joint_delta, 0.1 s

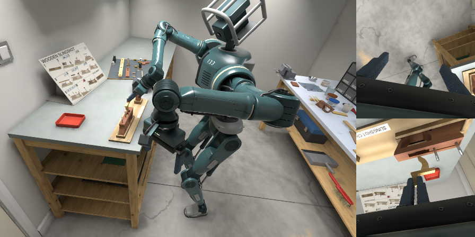R joints 112 1 -118 99 -112 72 -65, 507 24 161, 63 -12 -77, 18 98 0, 7. L joints 9 107 -4 93 -73 95 -133, 353 535 268, -1 0 -100, 71 -71 -1, 110. Torso joints 428. Base. Camera 383 916 690, -13 -80 -58, -99 9 10

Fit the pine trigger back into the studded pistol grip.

R496497497499497499502493 B500500500
